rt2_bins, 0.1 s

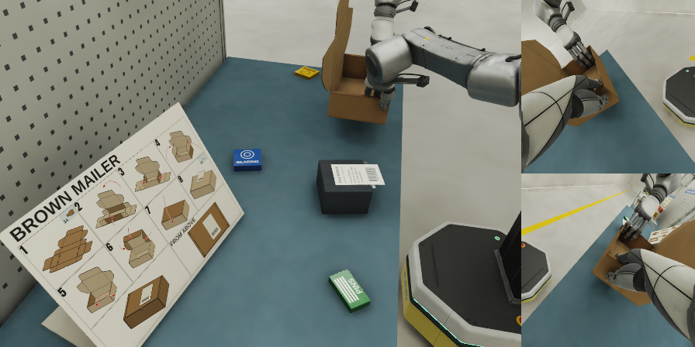R 527 -166 975, 0 -3 -100, 6 100 -4, 5, tips 24 80 122, 29 101 133, 6 100 141, -17 99 135. L 540 159 974, 0 2 -100, 4 100 2, 8, tips 27 -89 115, 30 -111 131, 6 -114 141, -19 -115 131. Base. Camera 654 1118 1540, 16 -76 -63, -98 -20 0

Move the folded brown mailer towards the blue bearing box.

0 128 128 128 128 128 128 255 128 128 128 128 128 128 128 128 128 128 128 128 128 128 128 128 128 128 255 128 128 128 128 128 128 128 128 128 128 128 128 129 131 127
